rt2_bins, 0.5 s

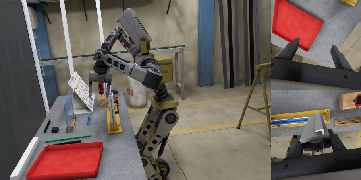R 320 -137 1039, 7 2 -100, 15 -99 -1, 56. L 365 379 1062, 20 5 -98, -97 -13 -21, 78. Base. Camera 282 1525 1436, -9 -95 -31, -99 12 -8

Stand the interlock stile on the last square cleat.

0 126 117 107 124 139 106 148 127 144 128 141 125 137 73 128 128 128
